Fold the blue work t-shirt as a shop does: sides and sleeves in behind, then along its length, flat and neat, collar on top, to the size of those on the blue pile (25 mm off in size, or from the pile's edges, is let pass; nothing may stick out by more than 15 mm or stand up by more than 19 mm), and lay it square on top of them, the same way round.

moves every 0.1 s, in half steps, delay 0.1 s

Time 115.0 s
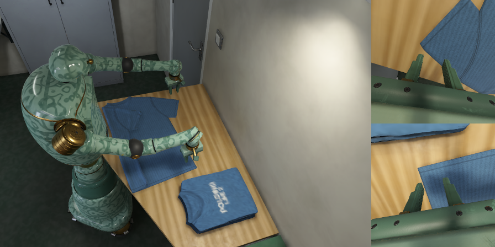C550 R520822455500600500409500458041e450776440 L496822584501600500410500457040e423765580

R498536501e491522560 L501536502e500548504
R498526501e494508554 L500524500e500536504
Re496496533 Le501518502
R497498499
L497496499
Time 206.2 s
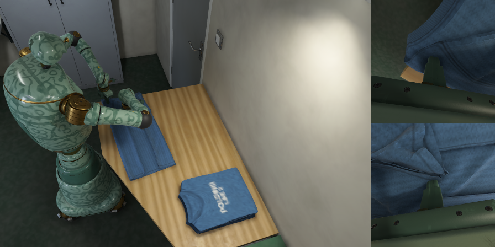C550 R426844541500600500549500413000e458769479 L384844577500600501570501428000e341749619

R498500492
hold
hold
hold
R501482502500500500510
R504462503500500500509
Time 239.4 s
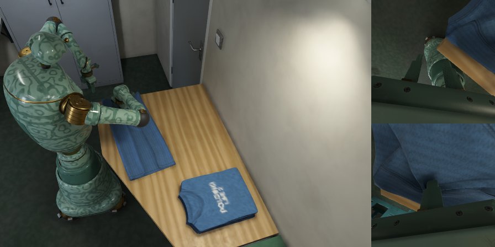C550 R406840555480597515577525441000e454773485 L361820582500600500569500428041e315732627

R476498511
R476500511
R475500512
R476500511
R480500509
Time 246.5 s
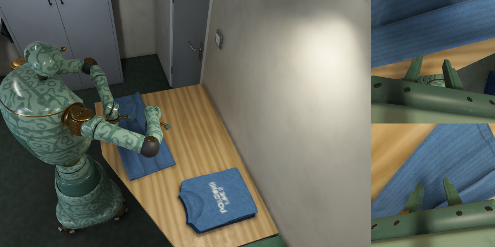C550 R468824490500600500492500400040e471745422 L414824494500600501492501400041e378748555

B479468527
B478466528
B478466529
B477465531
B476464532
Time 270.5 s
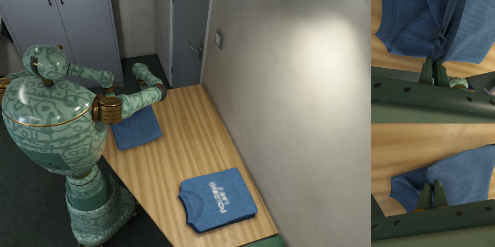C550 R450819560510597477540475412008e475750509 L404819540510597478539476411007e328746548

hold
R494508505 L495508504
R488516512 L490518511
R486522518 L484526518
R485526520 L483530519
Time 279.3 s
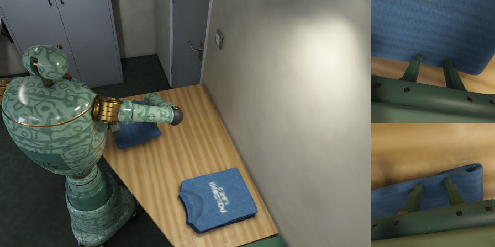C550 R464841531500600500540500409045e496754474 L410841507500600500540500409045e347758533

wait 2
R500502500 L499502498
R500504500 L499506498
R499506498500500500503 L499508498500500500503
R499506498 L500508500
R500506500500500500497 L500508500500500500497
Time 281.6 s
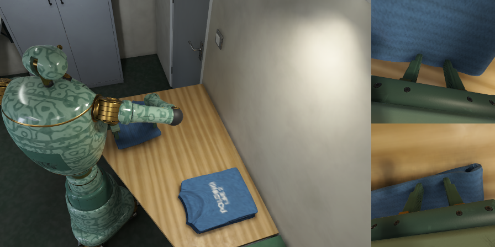C550 R464841531500600500540500408042e496755474 L410841507500600500540500409044e347759533

R491440500500498500500 L504442505
R488442499 L508442507
R486450498 L511450508
R486462498 L511460510
R486472498 L509472509
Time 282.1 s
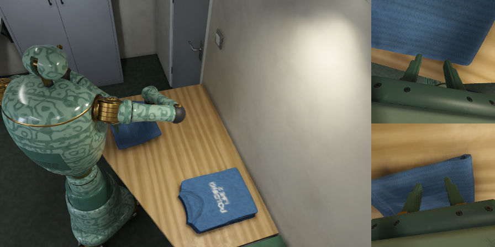C550 R461826531500600501541500409045e499749473 L412827509500600500541500409044e348750537

R490484498 L507484506
hold
hold
hold
R492510530498500501529 L480512523500500500530
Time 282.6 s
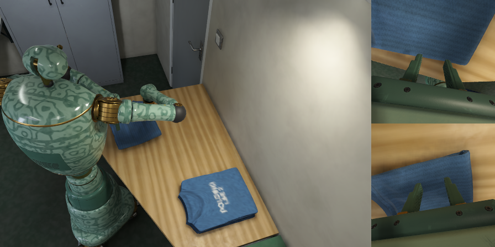C550 R460824531500600500541500409045e499747473 L413824510500600500541500409044e349748538

R484522560 L463522548
R482528575 L454528562
R484526574 L455526559
R485526571 L458526555
R486530564 L460530552500498500500
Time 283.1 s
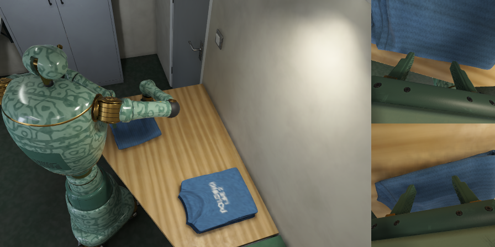C550 R456830547500600499541499409074e492753485 L403830523500600500541500409074e339750542

R491548542 L473550533
R496564515 L490566511
R500552500 L499552498
R501528497 L501526497
L499510498
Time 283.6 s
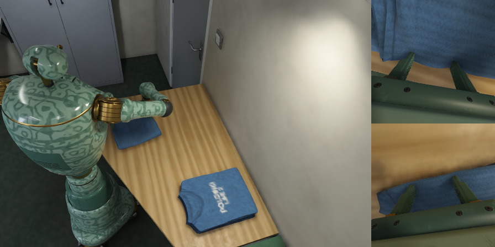C550 R455842554500600499541499409074e483761493 L399842529499600500541500409074e333758541

hold
hold
R502498499 L500498500
R500464500 L500462500
R498432505 L499430503
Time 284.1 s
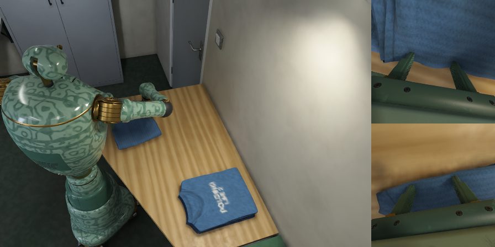C550 R455842554500600499541499409074e483761493 L399842529500600500541500409074e333758541

R490444525 L489444523
R481484540 L479484541500500500500
R484532532 L483532535
R493560514 L493560514
R500552500 L501550497
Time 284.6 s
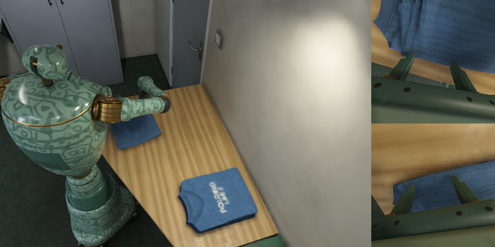C550 R452838561500600499541499409074e481759497 L396838536500600499541500409074e329754544

R502526495 L502526495
R501510497 L499510498
R499506498500500500500
hold
R501498497 L499498498
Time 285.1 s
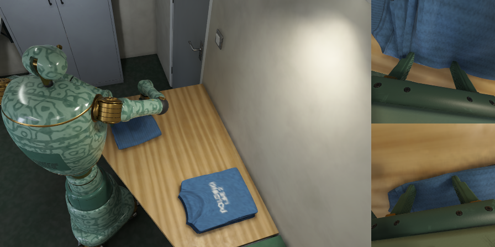C550 R452843561500600500541500409074e478762498 L396843535500600500541500409074e330758542

R501464497 L500464500
R499432503 L497430504
R490444525 L489444523
R481484540 L479484541
R484532532 L483532535
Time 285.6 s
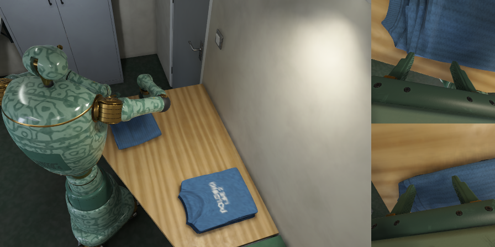C550 R450833564500600500541500409074e480758499 L394833539500600500541500409074e327752546

R493560512 L493560512
R500552500 L499550498
R501526497 L503526496
R501510497 L500510500
hold
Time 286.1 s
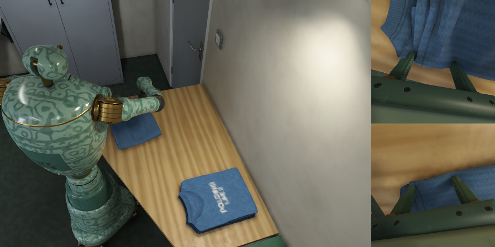C550 R449843567500600499541500409074e472763503 L393843542500600500541500409074e327758543

hold
R501498497 L499496498
R501462497e521478501 L499462498
R502432495500500500490 L503430496500500500490
R514444473500500500490 L514444473500500500490
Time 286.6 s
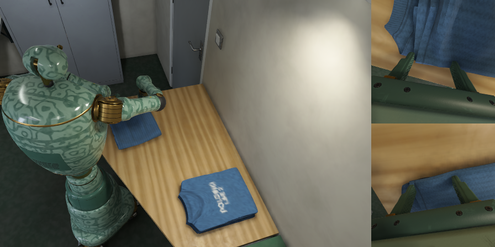C550 R449837567500600500541500409074e474761503 L393838542500600500541500409074e326756544

R524478449500500500477 L524478447500500500480
R529496435 L529496435
R528498434 L529498435
R527500434 L527498436
R529500435 L527500436
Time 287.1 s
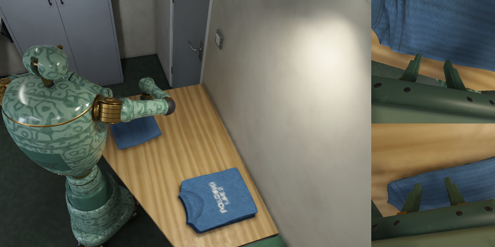C550 R455833553500600500541500409047e486757492 L399833528500600500541500409046e332753544

R529498435 L529500435
R529498435 L529500435
R529500435 L529498435
R528500438 L528498438
R527498436 L528500438
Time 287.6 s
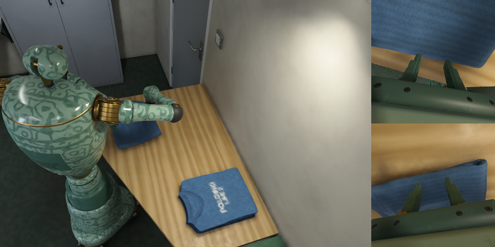C550 R463833535500600500541500409047e496753478 L407833510500600500541500409046e343754539

R525504442 L525506442
R515534462 L515534462e516542464
R505560487 L505560487e497556466
R499552498 L498554501
R500528500 L497528504500500500500
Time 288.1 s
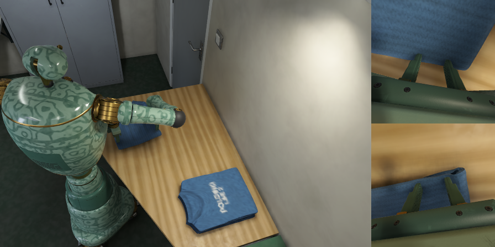C550 R467841525499600499541500409047e499752469 L412841500500600500541500409046e349762530

R499510498 L498510501
R499504498
hold
R500496500 L498498501
R500462500 L498464501
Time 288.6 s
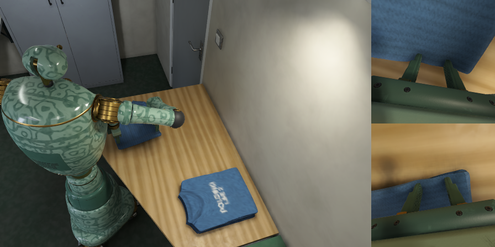C550 R468843525500600500541500409047e498753469 L412842500500600500541500409046e349764529

R496426502 L500428504
R484424508 L501424515
R472438515 L502436528
R467446520 L504446536
R466450518 L504452536
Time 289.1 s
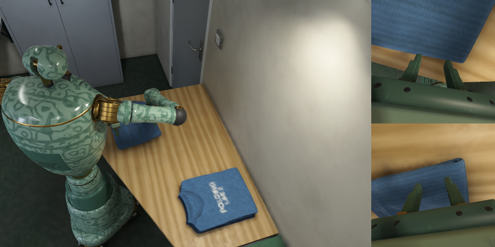C550 R464827528500600500541500409047e500748469 L412827504500600500541500409046e348755535

R478470510 L503470521
L500488504
hold
hold
hold
L500500500 B494497500
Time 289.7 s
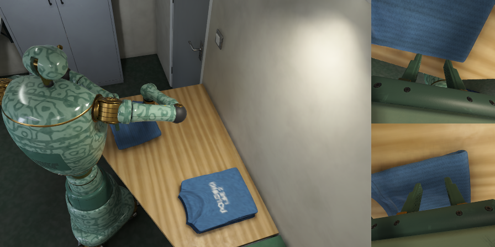C550 R460822530499600500541500409047e500747472 L413822508500600500541500409046e348751537

B483492500
B473488500
B468486500
B468486500
B474489500
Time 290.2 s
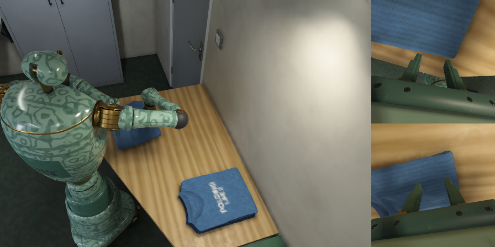C550 R463822518499600500541500409047e502747461 L415822497500600500541500409046e350751527

B484493500
hold
hold
hold
hold
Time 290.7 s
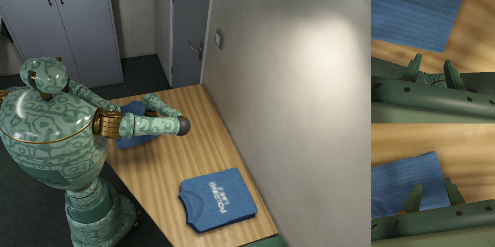C550 R465822511499600500541500409047e504747453 L417822490500600500541500409046e352751519

hold
B498499500
B492494500
B484489500
B480486500
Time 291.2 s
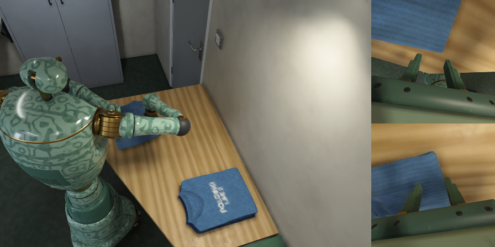C550 R465822510500600499541499409047e505747452 L417822488500600500541500409046e353751517

B481486500
B487491500
hold
hold
hold
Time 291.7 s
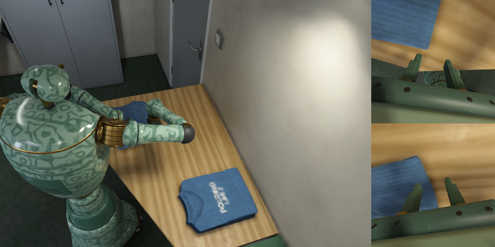C550 R469822500499600500541500409047e509747443 L422822479500600500541500409046e357751508

hold
hold
hold
hold
hold
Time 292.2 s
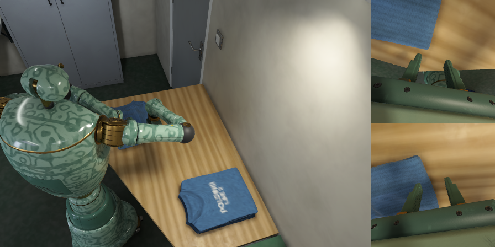C550 R469822501499600500541500409047e509747443 L422822479500600500541500409046e357751508

hold
R500502504503500501500 L502502504503500501500
R500506513503500501496 L504506509504500503497
R501510517505500502500 L505510511505500502500
R501514517508500503500 L504514514505500502496
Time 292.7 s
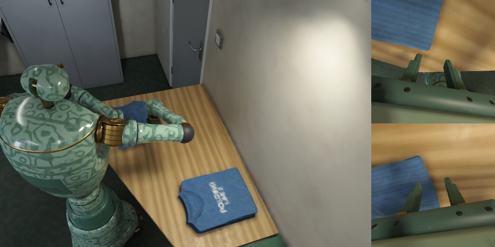C550 R469822502499600501541501409042e508747444 L422822480499600501541502409045e358751508

R501518515508500503500 L504520514505500502500
R500522518508500503495 L506524513508500503497
R500528518508500503500 L505528511508500503500
R500532513508500503500 L502532510508500503500
R501536511508500503500 L502536508508502503500
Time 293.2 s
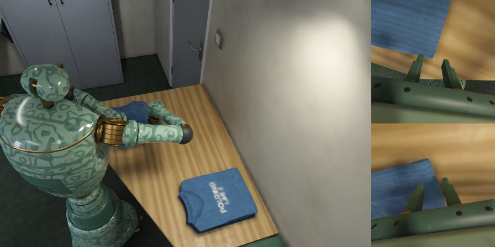C550 R469828507496600507541508409038e507750444 L424828484496600507541508409038e360753505

R500536509508500503496 L501538506508502503496e505532478
R499538507508500503500 L501538506508500503500e499542474
R500538504507500501500 L500538504505500502500e498542472
R501534502505500502500 L501534502505500502500e500534476
R498528501504500503500 L498530501505500502500e501528478
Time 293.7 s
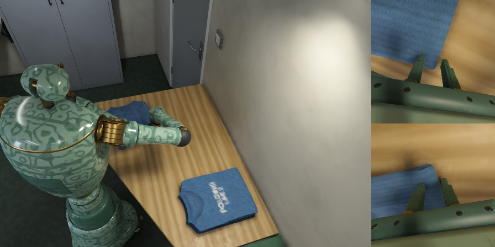C550 R470839509494599514540515410034e505755443 L424839486494599514540515410034e361762499

R498516501503500501500 L497518499e498518487
hold
hold
hold
L500500500
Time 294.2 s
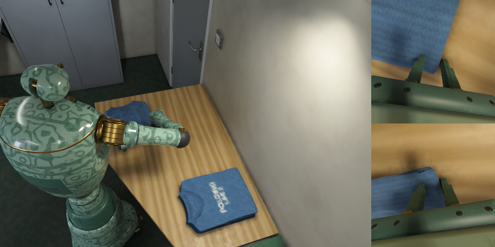C550 R469843509493598516540517410034e504757443 L424843486493598516540517410034e361766496

hold
R500502500 L500502500
R500504500 L500504500
hold
R500502500500500500497 L498502501
R498502501500500500494 L498504501500500500495
hold
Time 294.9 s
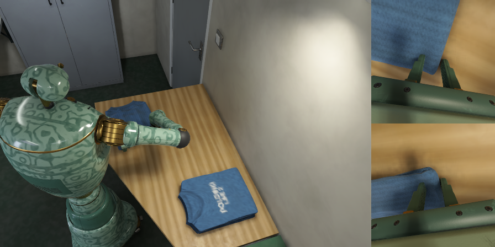C550 R469843510493598516540517410031e504757443 L424843486493598516540517410034e361766495

R499502498500500500495 L499504498500500500494
hold
R500504500
hold
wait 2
R500504500500500500494 L499504498497500499494
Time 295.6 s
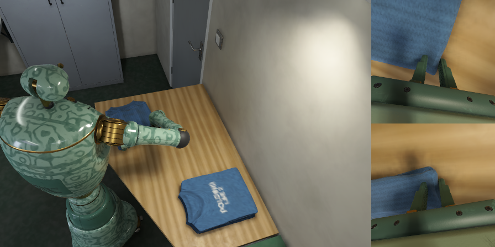C550 R469843510493598516540518410024e504758443 L424843486493598517540518410024e362766495

hold
R499506498498500501491 L499504498497500499490
R501504497498500501491 L499504498498500501490
R501506497499500498494 L500508500500500500494
R501506497499500498494 L500506500500500500494
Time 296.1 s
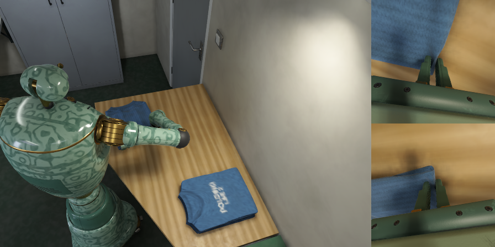C550 R469843510492598516540518410012e504758443 L424843486493598516540518410011e361766495

R501506497498500501495 L499506498
R501506497498500501495 L499506498
L499504498
hold
R501504497
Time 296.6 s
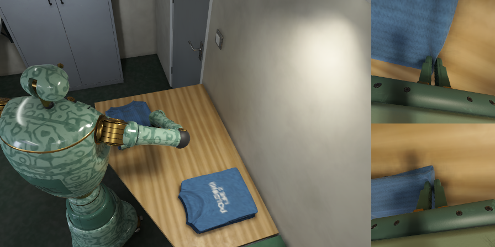C550 R469843510493598517541518410008e504757443 L424842486493598517540518410008e362766496

hold
hold
R500492500497502499500 L499492498497500499500
R500478500495502498500 L500478500495500498500
R500468500495500498500 L499466503494500496500
R500460500495500498500 L500456500494498496500
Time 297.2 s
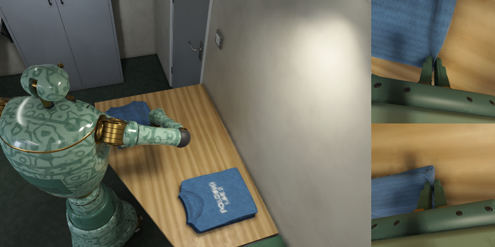C550 R469840510494599515540516410007e505756443 L424839486494599515540516410007e361765497

R498452501494500496500 L498450501493498499500
R498448501492500497500 L499446503493500499500
R501446502492500497500 L500444504494500496500
R501444502492500497500 L499442503494500496500
R498444501492500497500 L499442503492500497500
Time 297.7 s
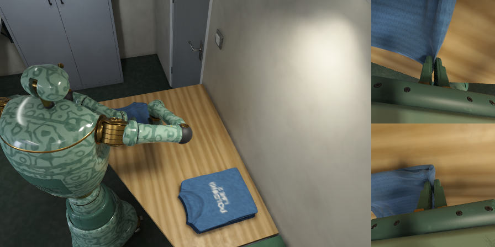C550 R469827510496600509541510409007e507751445 L424825487497600509541509409006e358758504

R498444501494500496500 L497444504493500499500
R499446503494500496500 L499444503493500499500
R499448503492500497500 L499446503494500496500
R498450501493500499500 L499450503494500496500
R498456501495500498500 L498454501495500498500
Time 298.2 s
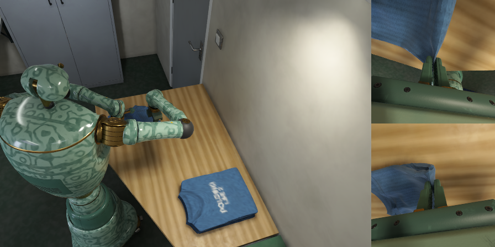C550 R469812511499600503541503409007e508746448 L423810488499600503541503409006e355750510

R498462501495500498500 L498460501496500500500
R498470501495502498500 L499468503496500500500
R500482500 L500482500
R499494498 L500492500
L499498498
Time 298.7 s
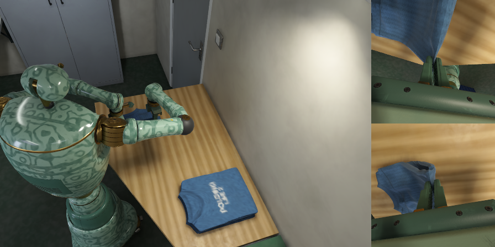C550 R469804511500600499540499408007e508742450 L423802489500600499541499409006e354745512

hold
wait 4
R500496500 L499498498
R500486500e500482500 L500486500e503456505
R499470498e500464500 L500468500e507410506
R499458498e497454499 L500456500e507396501
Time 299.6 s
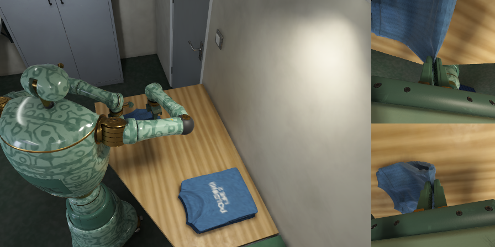C550 R469803511500600499540499408007e508740450 L423801489500600499541499409006e354741513

R499456498e497452499 L501456497e507404497
R499466498e497460499 L500466500e506424495
Re498478501 L500482500e505450497
Le502476499
hold
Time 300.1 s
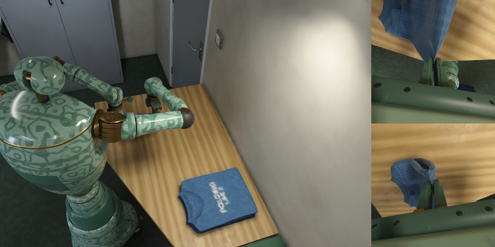C550 R469794511500600499540499408007e507730450 L423792489500600499541500409006e357718512

R500496500
hold
hold
R499482498500498500500 L495480504501500497500
R499462498502498499500 L495460509
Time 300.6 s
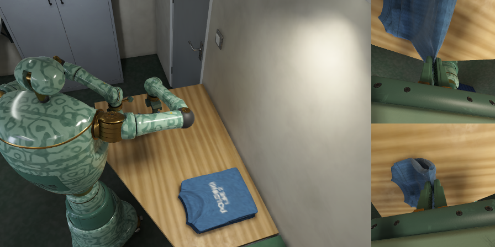C550 R469794511500600499540499408007e507730450 L423792489500600499541499409006e357718512

R498448501 L494448510
R495444504 L494444507
R494440507 L495440509
R495438509 L495438509
R494436510 L494436510
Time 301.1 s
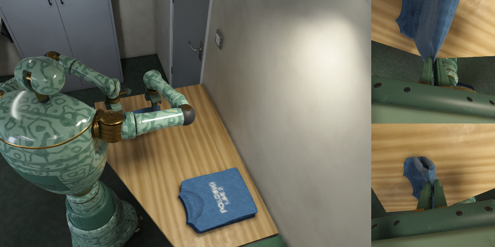C550 R468781512500600500541500409007e508724451 L422779491501600500541499409006e354708514

R492436511 L492436511
R491438513 L492438511
R492442515 L491440513
R491446513 L492446515
R491450513 L492450515
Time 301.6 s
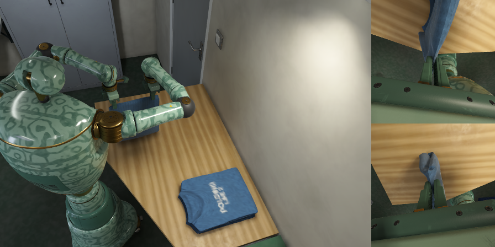C550 R467764515500600500541500409007e507717455 L420762494501600500541500409006e350697514

R492454515 L489454514
R490458516 L489458514
R491464513 L491464513
R491470513 L491470513
R492476511 L492476511
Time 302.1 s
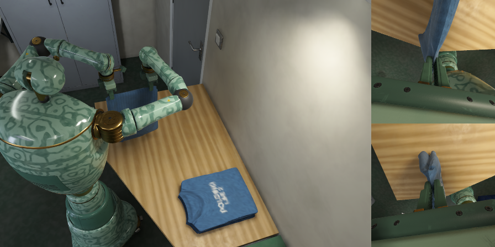C550 R464753519500600500541500409007e505710460 L418751498501600500541500409006e346690514

R491480509 L492480511
R488488503500502500500 L486488509500502500500
R487496500500506500500 L482496509500506500500
R482500495500508500500 L477500508500508500500
R480500494500508500500 L473500508500508500500
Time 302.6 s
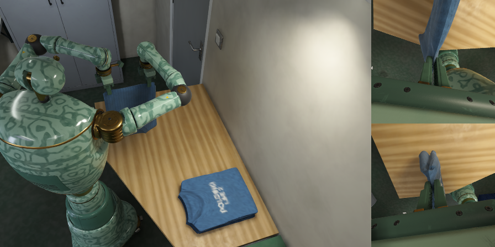C550 R461749521500600500539500408007e503707463 L414747501500600500539500408006e342688514

R475498494500510500500 L469498510500510500500
R473498495500510500500 L468498511500512500500
R473498495500512500500 L466500512500512500500
R471498494500512500500 L464500513500512500500e466514512
R468498493500512500500e491482509 L462500513501512502500
